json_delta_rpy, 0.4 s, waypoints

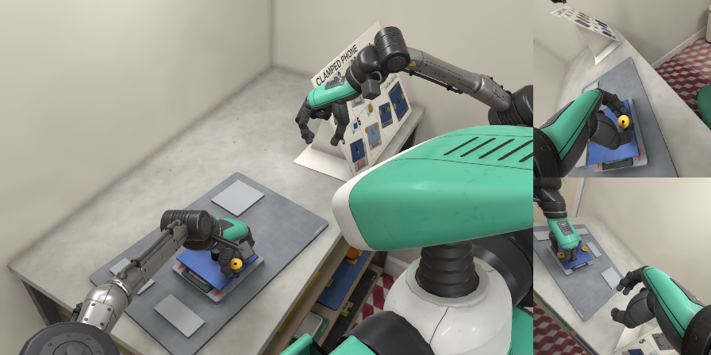R 467 -160 251, 1 0 -100, 84 54 1, 34, tips 15 22 124, 24 71 125, 6 72 125, -10 41 66, -21 39 60. L 456 81 59, -1 0 -100, -34 94 1, 32, tips 15 -23 125, 24 -71 125, 6 -71 125, -10 -40 66, -21 -39 59. Base. Camera -58 425 795, 59 -49 -64, -65 -76 -1

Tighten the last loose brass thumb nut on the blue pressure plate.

{"right": {"position": {"x": 0.3, "y": -0.1, "z": -0.3}, "grip": 0.35, "thumb": {"thumb_x": 0.2, "thumb_y": -0.6, "thumb_z": 0.0}, "little": {"little_x": 0.2, "little_y": 0.0, "little_z": 0.1}}, "left": {"position": {"x": -1.4, "y": 0.2, "z": 0.5}, "rotation": {"roll": 0.2, "pitch": -0.4, "yaw": 31.1}, "grip": 0.20, "thumb": {"thumb_x": 0.1, "thumb_y": -7.1, "thumb_z": 0.0}, "index": {"index_x": 0.0, "index_y": 5.8, "index_z": 0.0}, "middle": {"middle_x": 0.0, "middle_y": 7.1, "middle_z": 0.0}, "ring": {"ring_x": 0.0, "ring_y": 0.0, "ring_z": -0.7}, "little": {"little_x": -0.1, "little_y": -0.1, "little_z": 0.5}}, "base": {"forward": 0.1, "left": 0.0, "turn_left": 0.0}}
